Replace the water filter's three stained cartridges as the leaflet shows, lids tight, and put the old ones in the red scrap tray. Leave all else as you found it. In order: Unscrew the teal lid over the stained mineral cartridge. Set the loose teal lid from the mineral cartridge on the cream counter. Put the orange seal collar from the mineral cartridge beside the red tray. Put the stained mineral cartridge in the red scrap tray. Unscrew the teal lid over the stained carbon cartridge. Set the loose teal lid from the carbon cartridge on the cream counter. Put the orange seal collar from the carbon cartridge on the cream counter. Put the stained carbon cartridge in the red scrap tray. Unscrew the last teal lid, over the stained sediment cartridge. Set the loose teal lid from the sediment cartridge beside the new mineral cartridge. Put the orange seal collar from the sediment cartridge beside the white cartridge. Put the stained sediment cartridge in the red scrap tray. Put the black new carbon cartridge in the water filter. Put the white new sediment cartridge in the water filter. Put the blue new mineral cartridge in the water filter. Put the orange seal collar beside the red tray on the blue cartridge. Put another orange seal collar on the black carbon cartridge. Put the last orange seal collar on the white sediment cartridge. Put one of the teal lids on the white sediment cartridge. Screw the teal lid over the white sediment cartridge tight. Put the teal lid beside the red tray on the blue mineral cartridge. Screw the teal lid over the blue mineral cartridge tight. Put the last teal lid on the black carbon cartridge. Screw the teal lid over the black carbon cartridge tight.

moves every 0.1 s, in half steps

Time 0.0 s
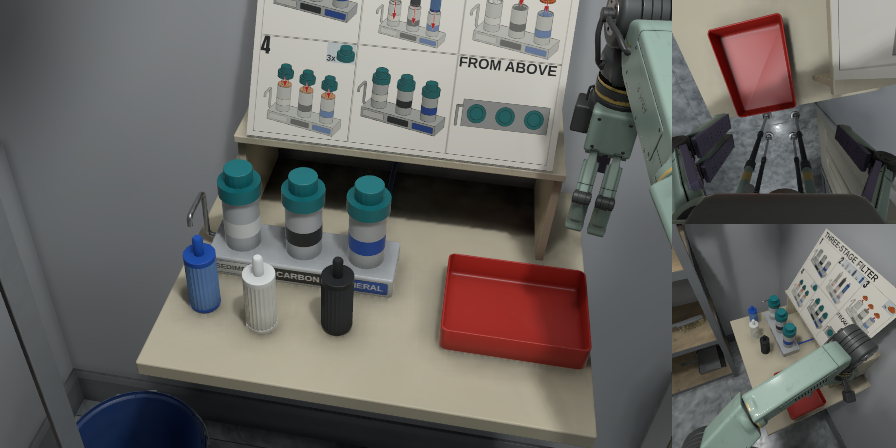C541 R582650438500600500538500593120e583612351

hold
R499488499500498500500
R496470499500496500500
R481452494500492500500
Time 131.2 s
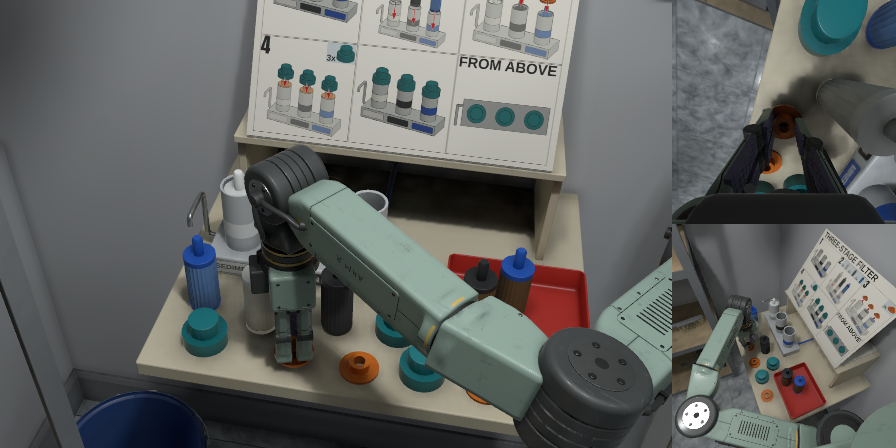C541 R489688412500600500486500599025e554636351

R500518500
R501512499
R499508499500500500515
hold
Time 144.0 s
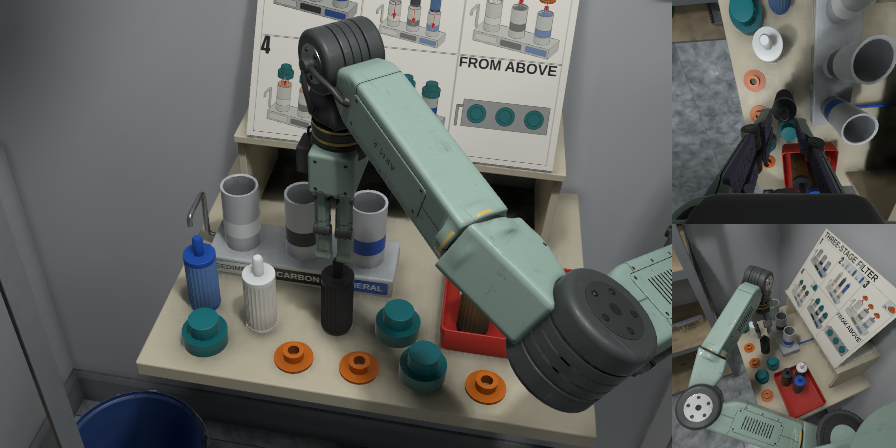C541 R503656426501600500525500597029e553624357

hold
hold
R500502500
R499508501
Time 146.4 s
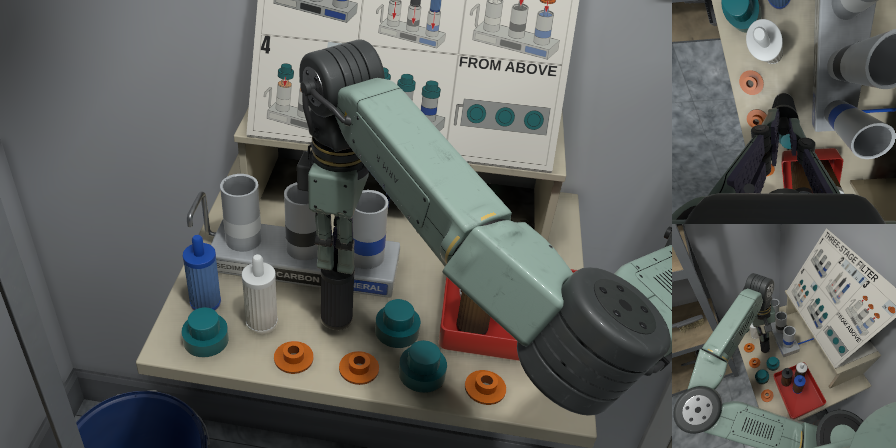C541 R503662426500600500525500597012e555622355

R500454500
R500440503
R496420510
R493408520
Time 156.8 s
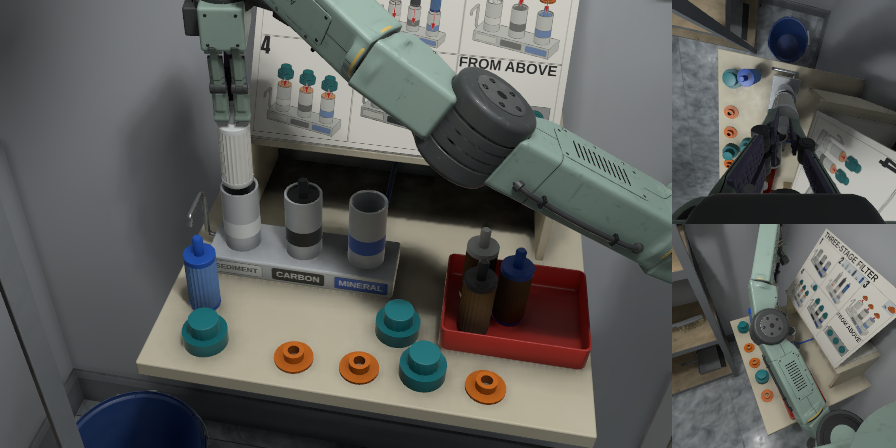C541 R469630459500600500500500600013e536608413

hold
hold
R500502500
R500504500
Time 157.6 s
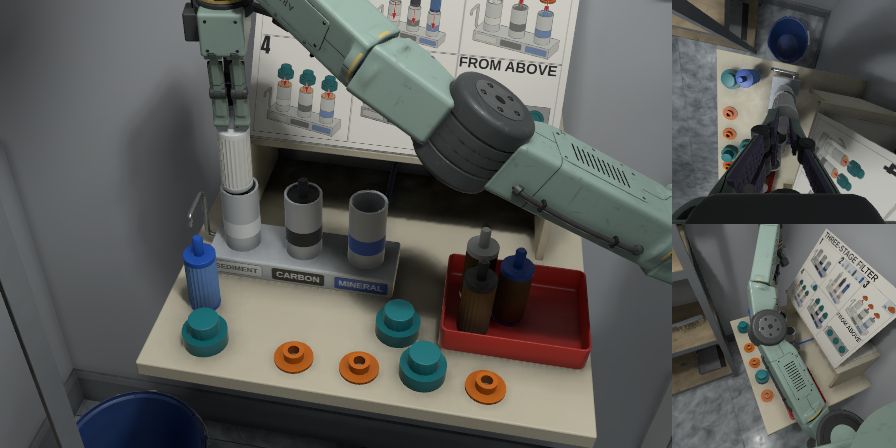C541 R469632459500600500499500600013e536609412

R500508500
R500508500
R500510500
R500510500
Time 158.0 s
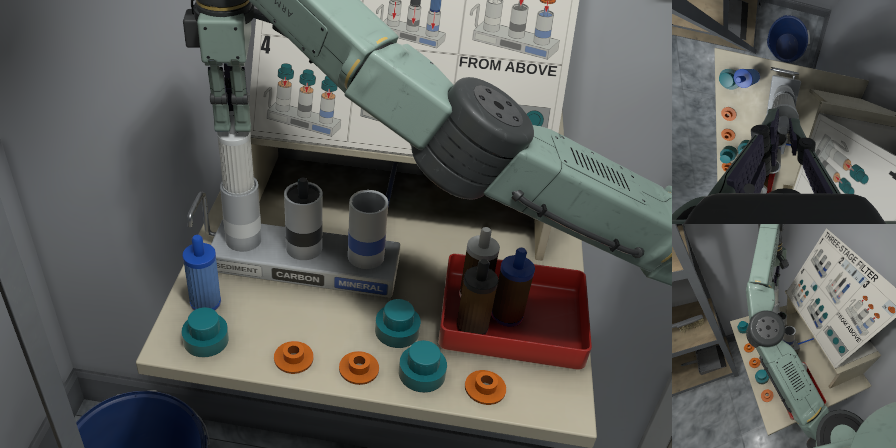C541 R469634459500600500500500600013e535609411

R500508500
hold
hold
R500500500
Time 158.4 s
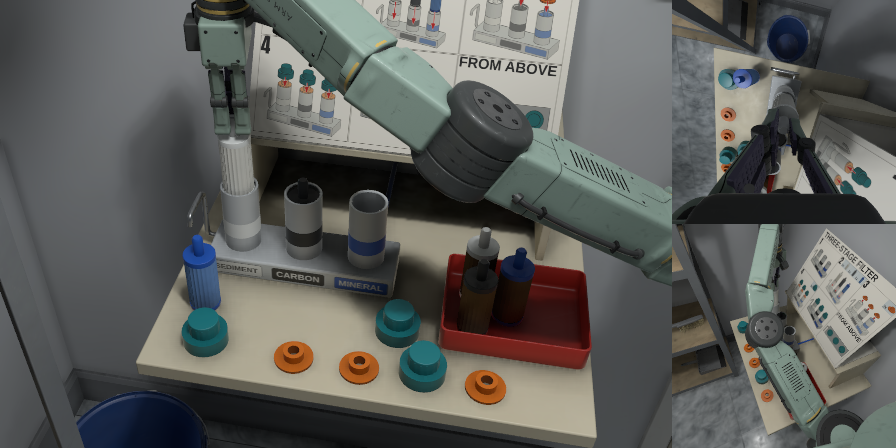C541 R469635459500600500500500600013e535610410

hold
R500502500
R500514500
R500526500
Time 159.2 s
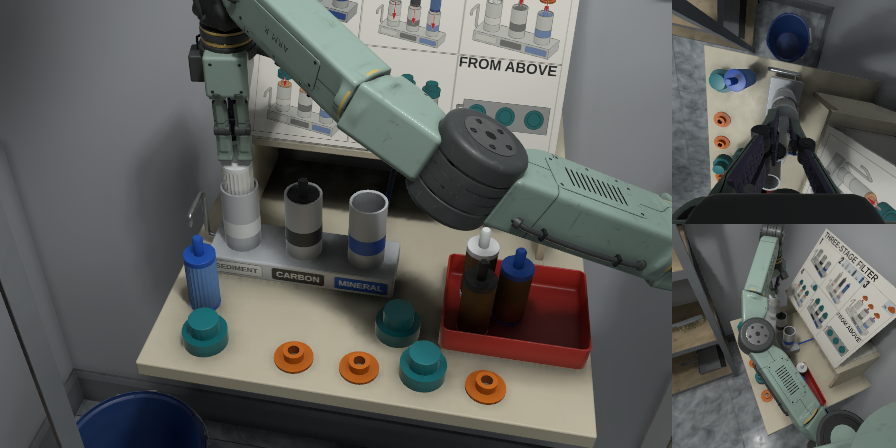C541 R469647459500600500500500600013e534614404

R499560499
R499544499
R499528499
R500520500
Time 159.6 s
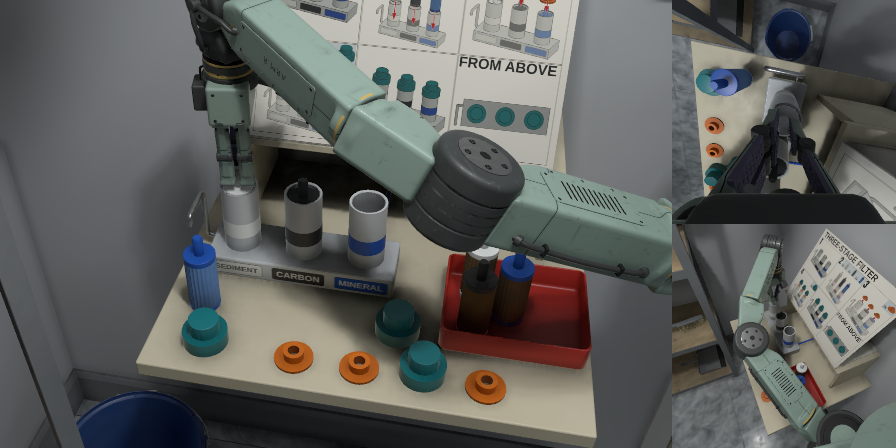C541 R469656459500600500500500600013e533618400

R499512499
R499506499500500500516
R499504499
hold
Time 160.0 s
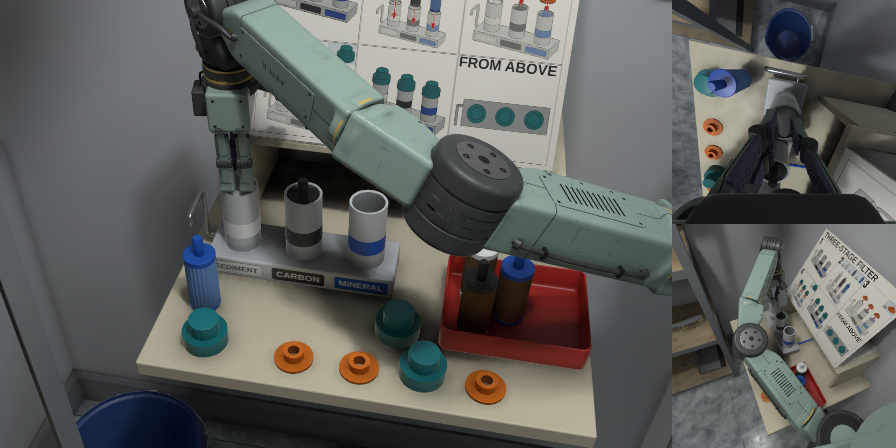C541 R469658459500600500499500600021e533619399

hold
hold
hold
hold
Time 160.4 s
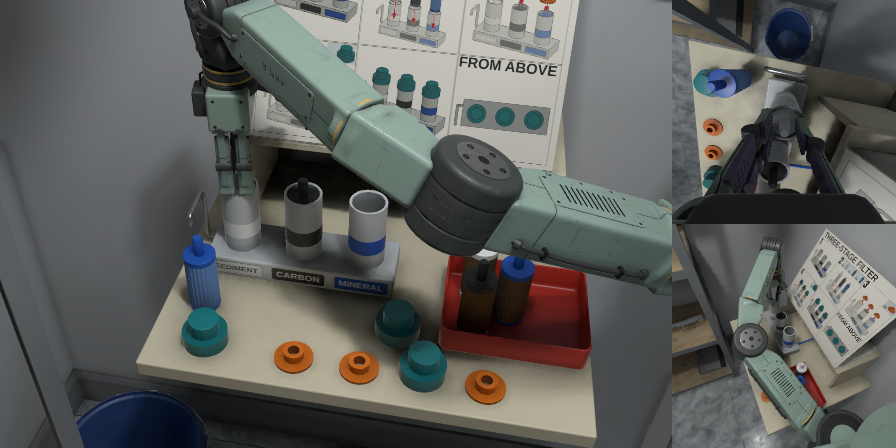C541 R469658459500600500500500600029e533619399

hold
R500478500
R500458497500498500500
R496440489500494500500
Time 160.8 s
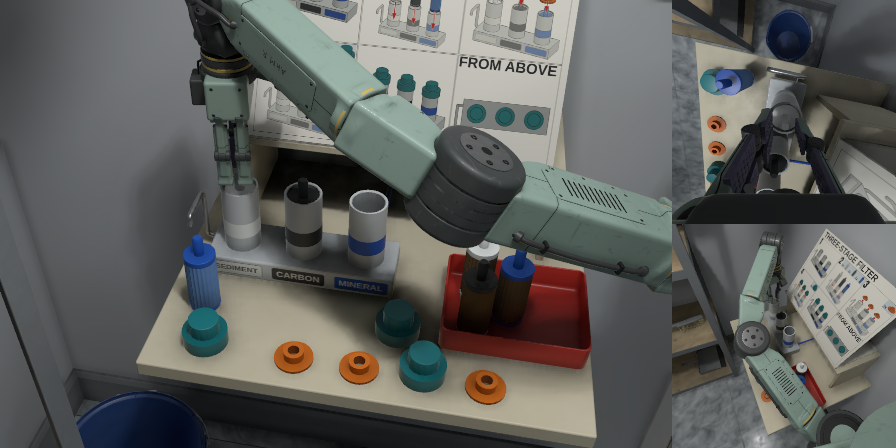C541 R469652459500600500499500600029e533617401

R488440474500490500500
R473462446500488500500
R461494423500486500500
R458526412500484500500
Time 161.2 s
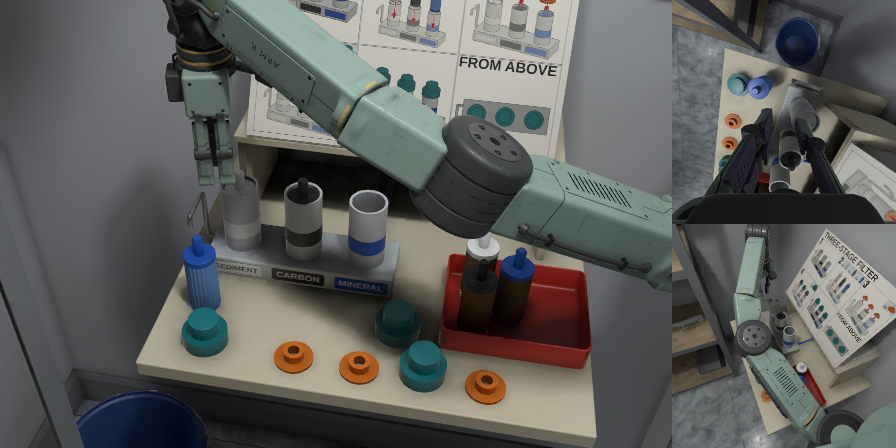C541 R463646446500600501489499599029e534614401

R460544419500484500500
R472550444499488501500
R485546468499490501500
R493528486
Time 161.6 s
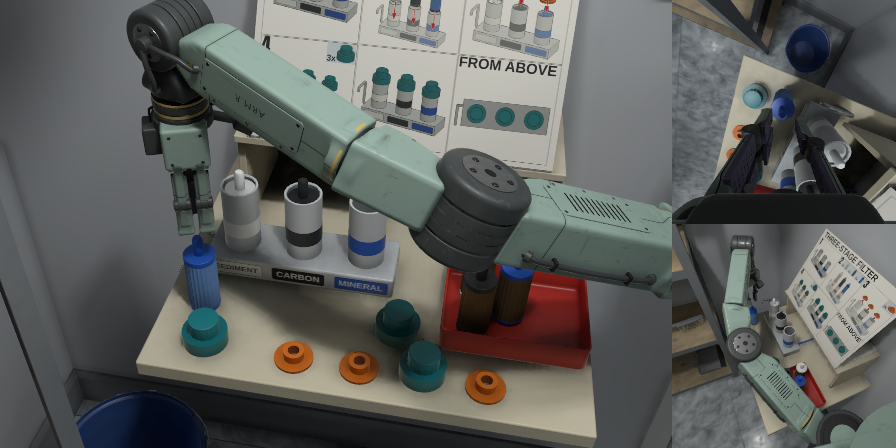C541 R458656436500600500481500598029e534619394

hold
hold
hold
hold
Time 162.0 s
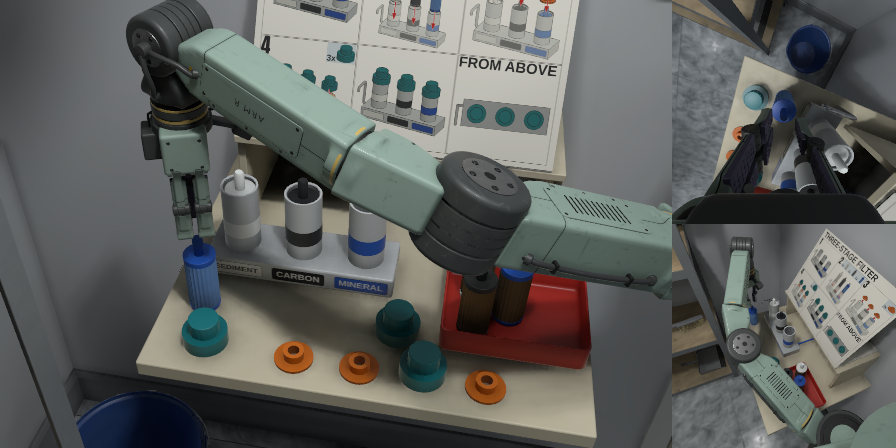C541 R457656436500600500480500598029e534620393

R500502500
R500508500
R500528500
R500544500
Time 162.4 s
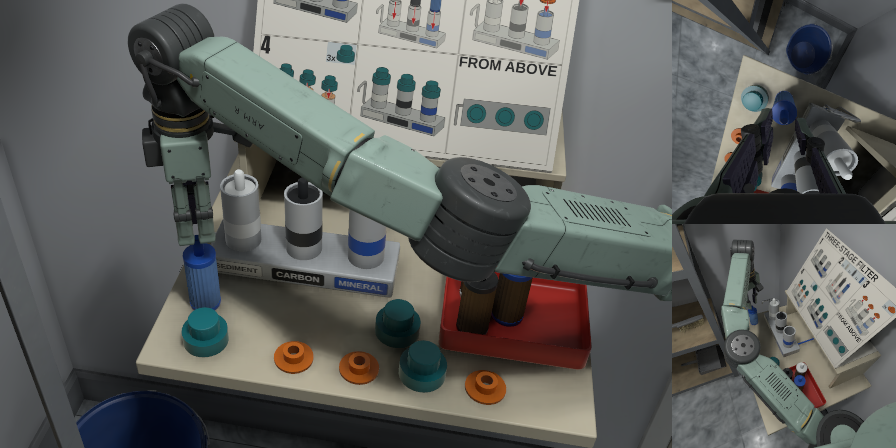C541 R457659436500600500480500598029e534621392

R500540500
R501528499
R500516500
R500510500
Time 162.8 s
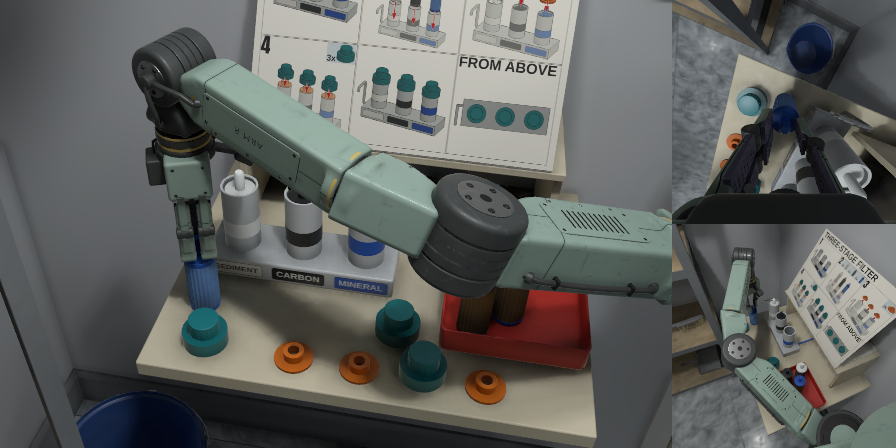C541 R457666436500600500480500598029e533624390

R501504501
hold
R500500500
R500500500500500500481
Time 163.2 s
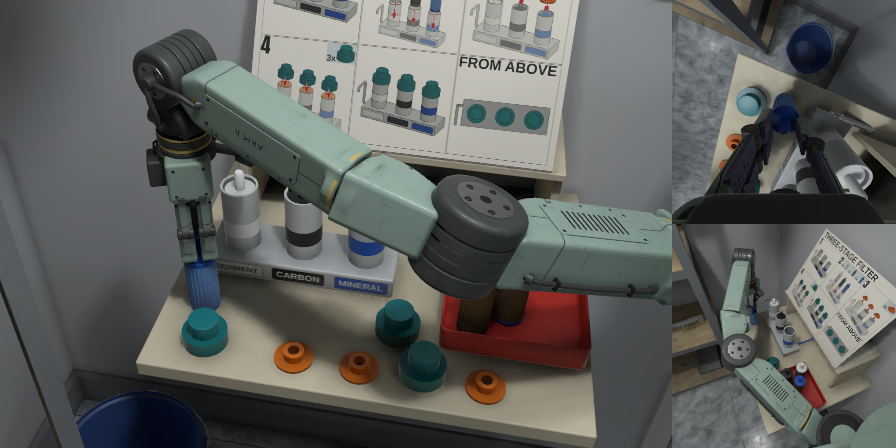C541 R458666436500600500480500598029e533624389

hold
R500500500
hold
hold
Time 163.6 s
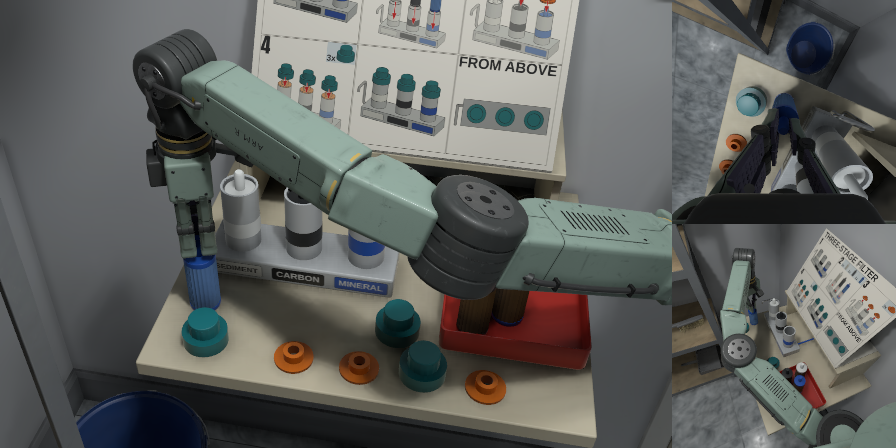C541 R458666436500600500481500598012e533624389

hold
hold
R500500500500500500497
R500500500500500500497
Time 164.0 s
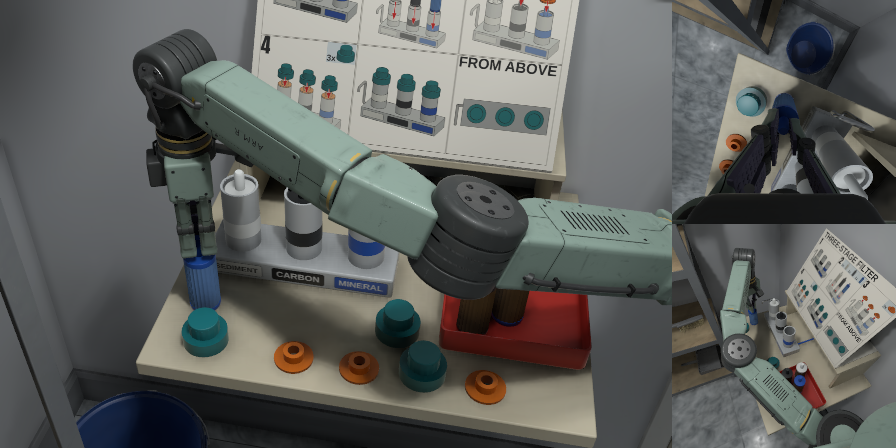C541 R458666436500600500481500598012e533624390

R500500500500500500497
R500500500500500500497
R500500500500500500497
R500500500500500500497
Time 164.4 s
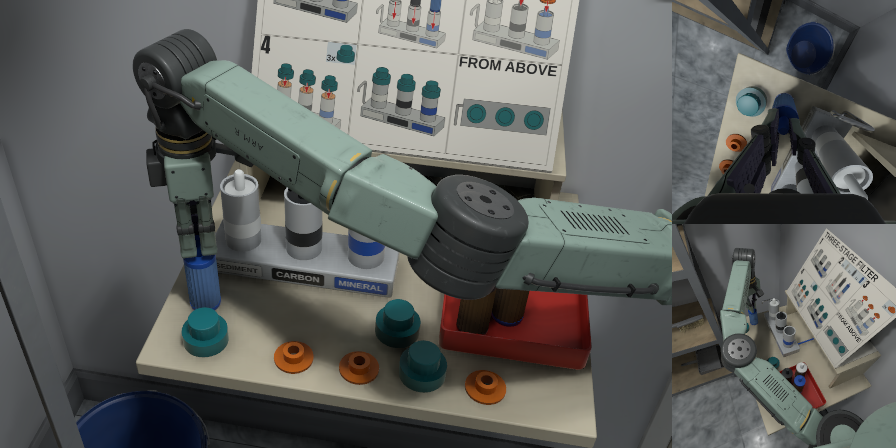C541 R458666436500600500480500598012e533624390

R500500500500500500497
R500500500500500500497
R500500500500500500497
R500498500500500500497
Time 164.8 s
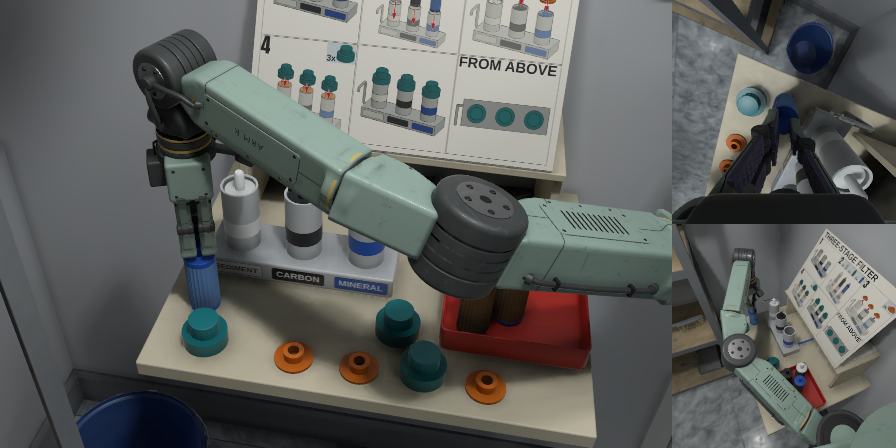C541 R458666436500600500480500598012e533624390

R500492500500500500497
R500484500500500500497
R500474500500500500497
R500466500500500500497
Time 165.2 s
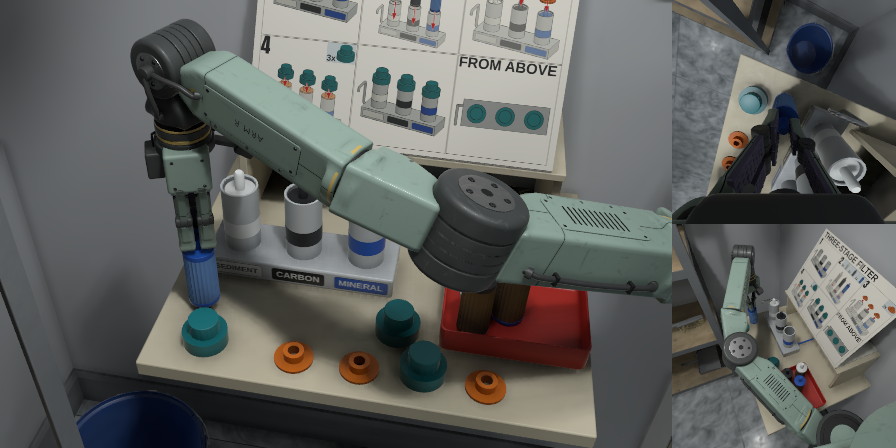C541 R457662436500600500480500598012e533622391

R501452501500504500497
R504438501500508500497
R514422505500512500497
R532412509500514500497
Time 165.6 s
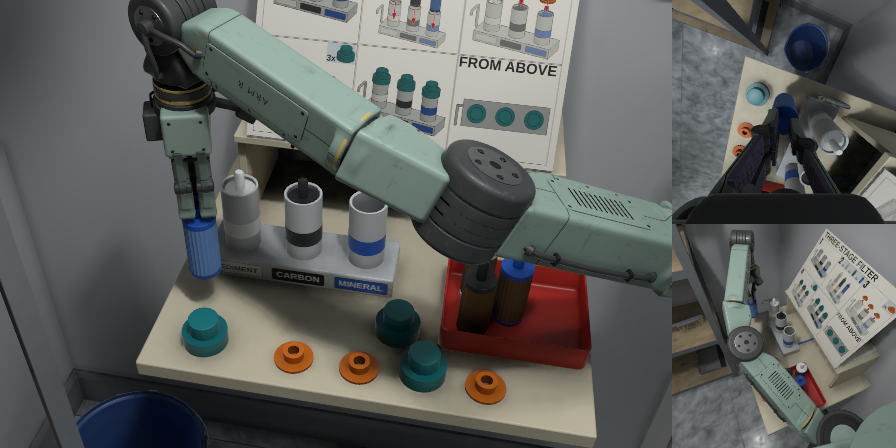C541 R460648436500600500487500599012e534617395

R553414515500516500497
R571422520500518500497
R581438521499518499497
R589448523499518499497
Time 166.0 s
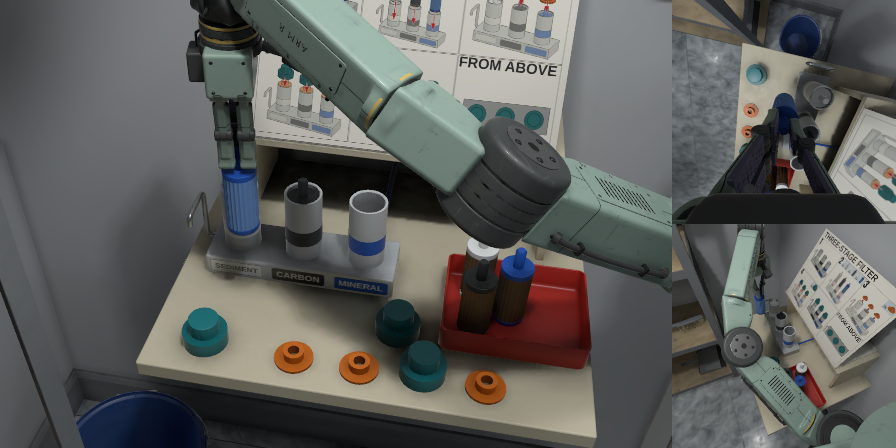C541 R475633441499600500500500600012e540608391

R597456527500518497497e537464464
R599462526501518499506e536468465
R602470529501518499500e532476467
R601480528500518497500e526484470
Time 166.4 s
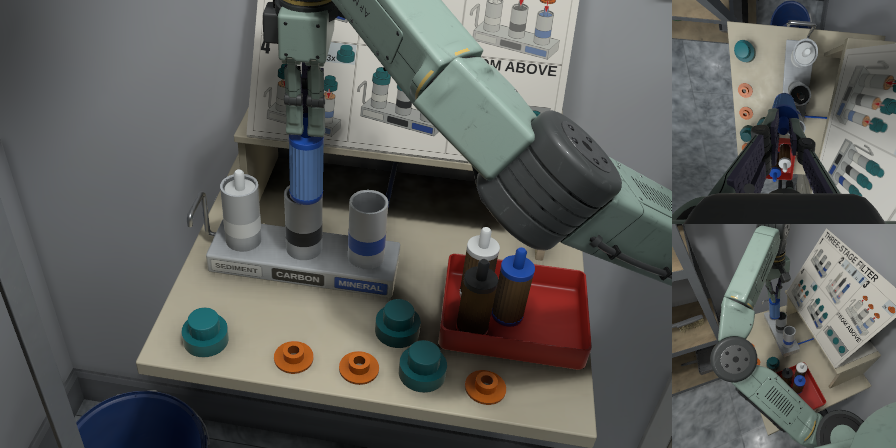C541 R496625446499600500513500599012e548602383

R601494528500518497500e524488470
R594508524500514497500e508508473
R568526517500512497500e489532477
R536536511500510497500e483536483
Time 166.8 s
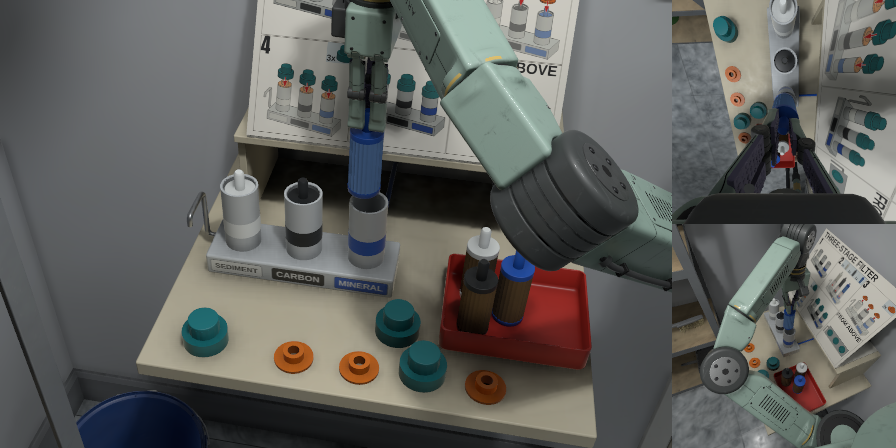C541 R512627451499600500522501597012e550603377

R512528505
R504512501501502499500
hold
hold
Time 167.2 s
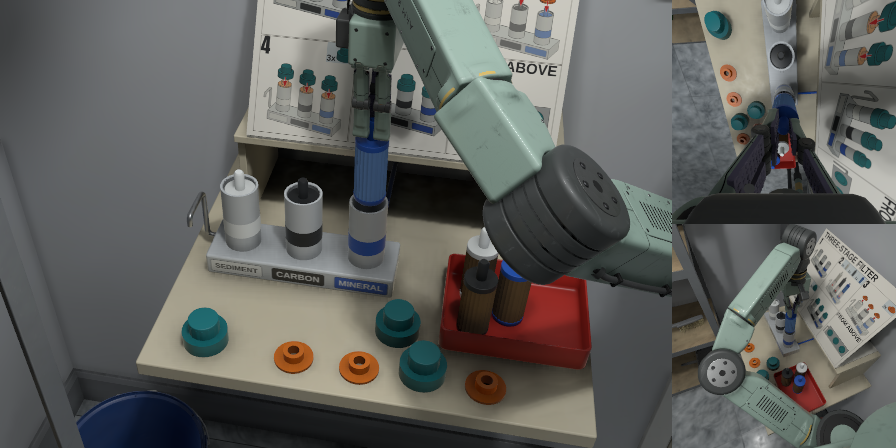C541 R513630451500600500525500597012e548606376

hold
hold
R499504501
R500508503
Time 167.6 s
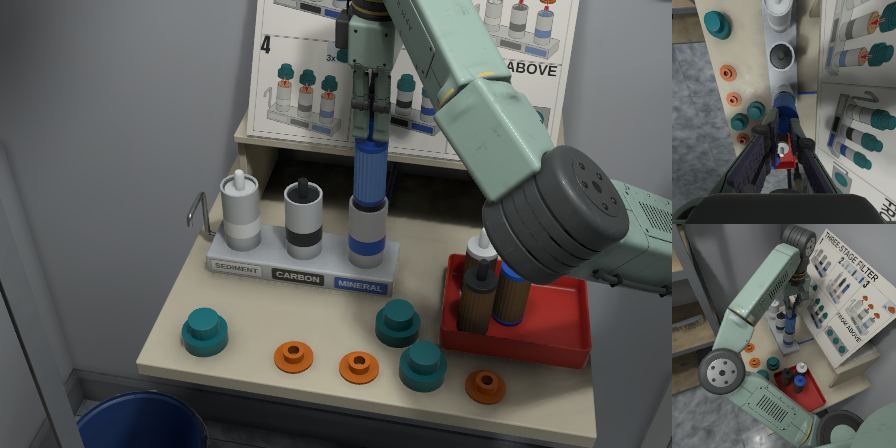C541 R513631451500600500525500597012e548606376

R501510501
R500508500
R499508499
R500508500
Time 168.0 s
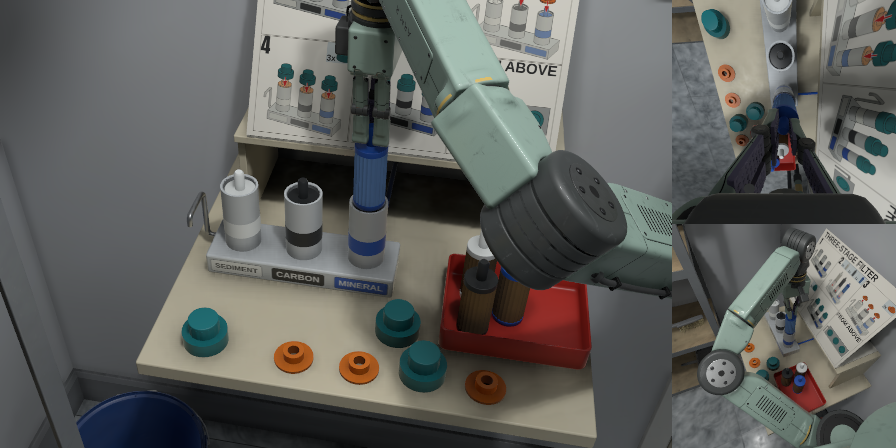C541 R513633451500600500525500597012e548607376

R500508500
R500508500
R500508500
R500506500
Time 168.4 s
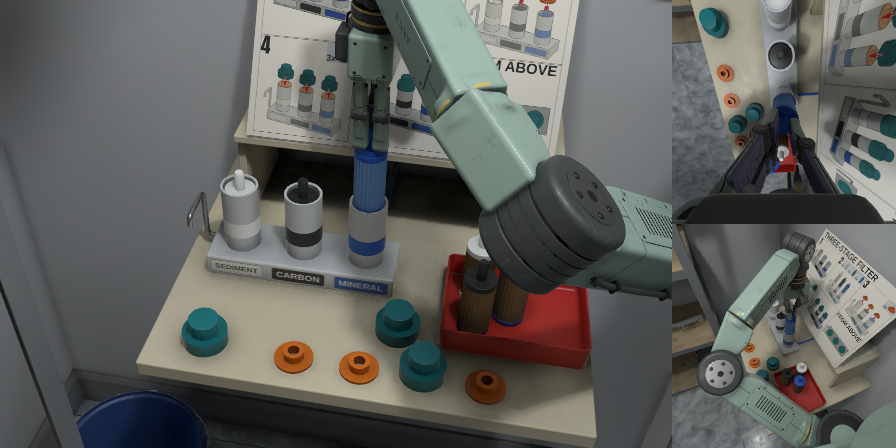C541 R513635451500600500525500597012e548608375

hold
hold
hold
R500514500
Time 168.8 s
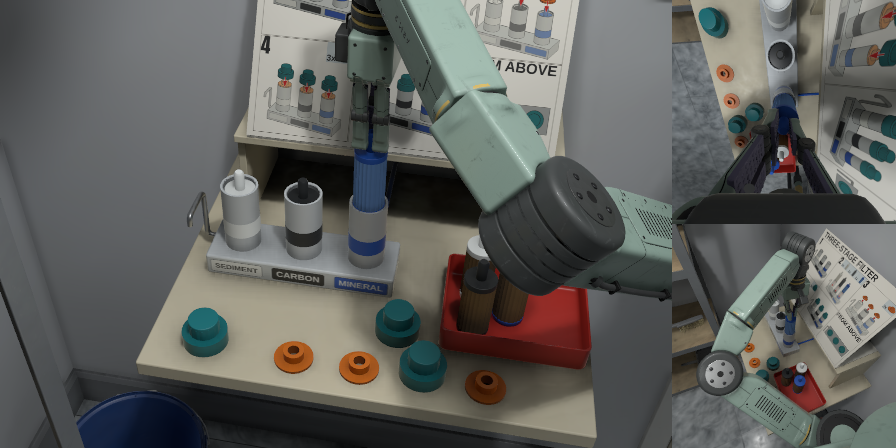C541 R513635451500600500525500597012e548608375

R500528500
R500538500
R500542500
R500554500
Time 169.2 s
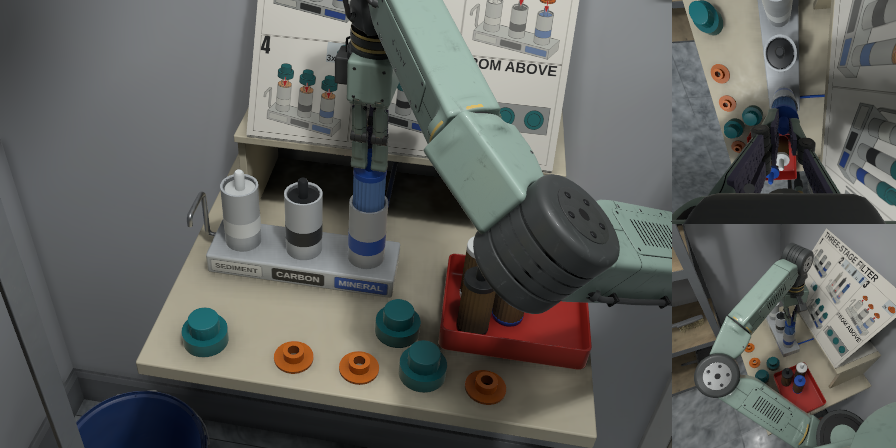C541 R513644451500600500525500597012e547611373

R500564500
R501558499
R501546499e499514489
R500528500
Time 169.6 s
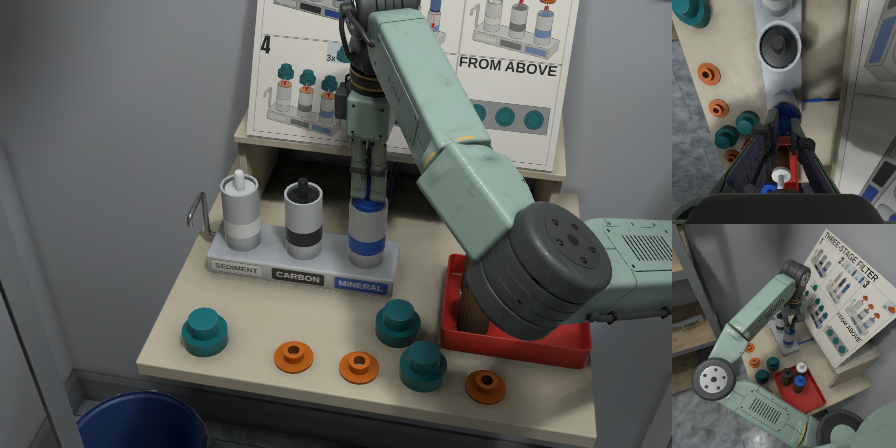C541 R513654451500600500525500597012e546616370

R500518500
R500512500
R500506500500500500516
R500502500
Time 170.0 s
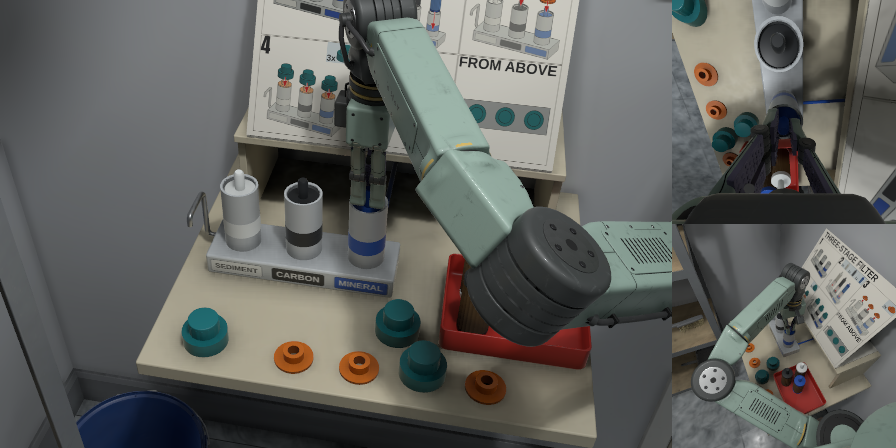C541 R513657451500600500525500597015e545618369

hold
hold
hold
hold
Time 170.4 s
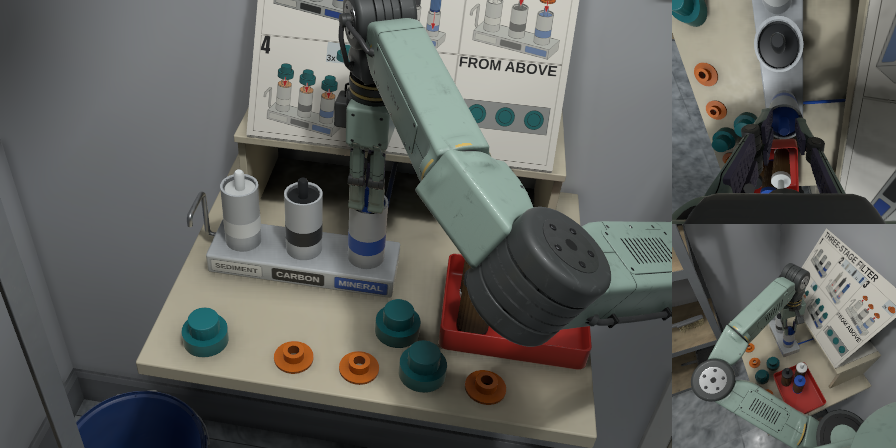C541 R513657451500600500525500597028e545618369

hold
hold
R500480500500500500512
R501460499
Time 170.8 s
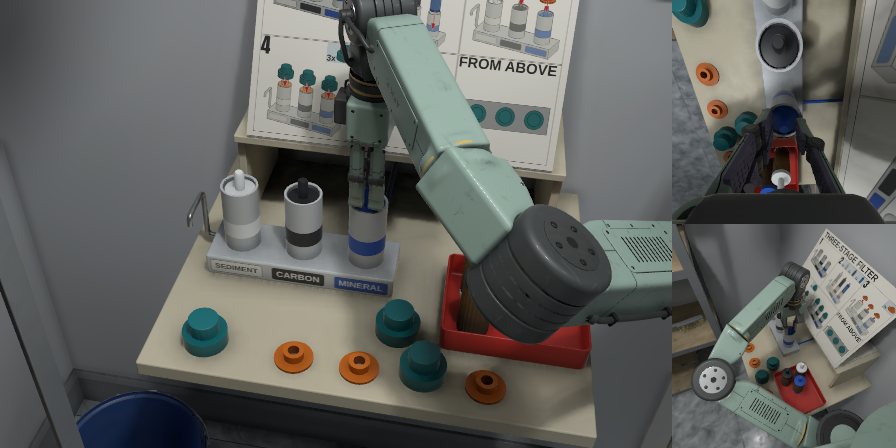C541 R513655451500600500525500597030e546617370

R512448487
R522452469
R539474444
R552496423
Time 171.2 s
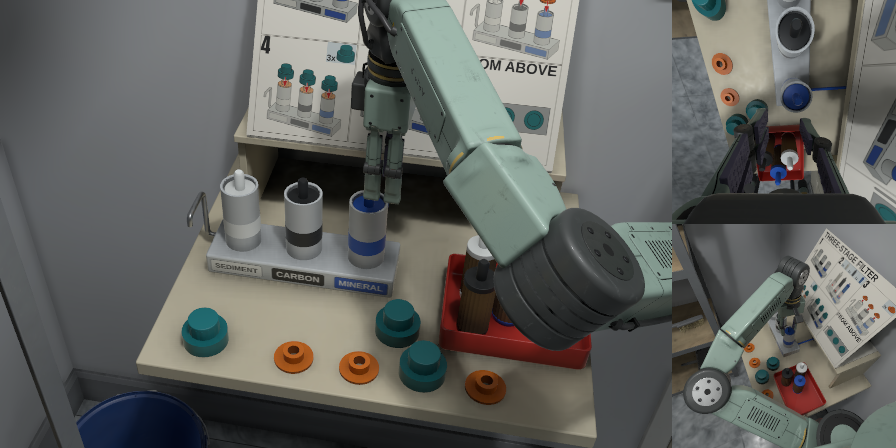C541 R519647443499600500525500597040e550614365

R560516414
R560526414e565530421
R561534415e583518421
R560540417e595512426
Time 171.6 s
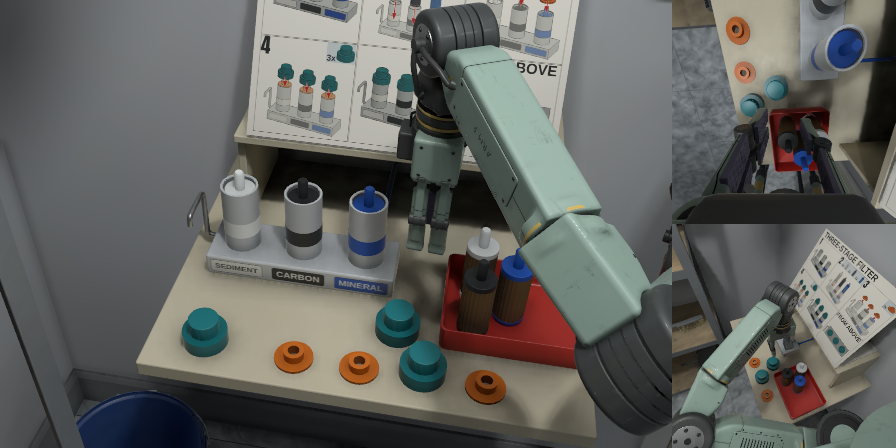C541 R530652427499600500525500597040e565619348

R557544420e594520433
R556552421e604518440
R551558427e599528449
R548568430e604528455
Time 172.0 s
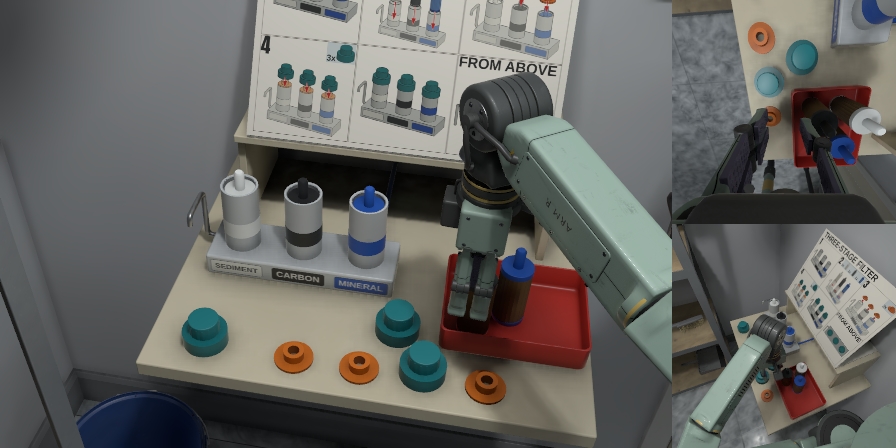C541 R543664409499600500525500597040e586624335

R539576444e590526468
R533582454e574534474
R522574472e543540482
R511558488e518532489
